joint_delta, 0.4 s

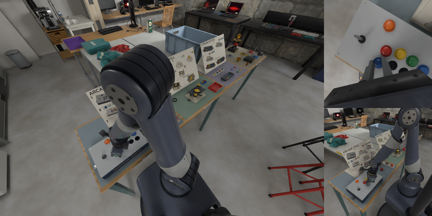R joints -32 24 124 23 18 134, 324 201 75, 15 24 -96, 84 -54 0, 23. Torso joints 510. Camera 7 115 711, 55 -33 -76, -51 -86 0

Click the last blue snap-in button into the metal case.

R500519502529482469493
